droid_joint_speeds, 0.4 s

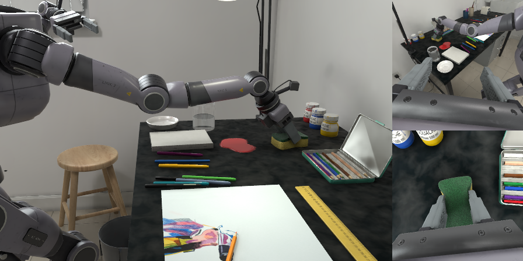R joints 60 26 33 35 -11 -60 170, 615 -642 781, 51 -33 -80, -52 -85 2, 43. L joints 53 25 -20 112 -80 82 -36, 399 50 1062, -1 -94 -33, -97 9 -23, 94. Torso joints 268. Camera -412 -1098 1158, 74 59 -32, 62 -78 0

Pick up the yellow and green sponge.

[0.01, -0.01, -0.01, 0.08, -0.01, -0.08, 0.00, 0.56, 0.00, 0.00, 0.00, 0.00, 0.00, 0.00, 0.00, 0.00, 0.000]
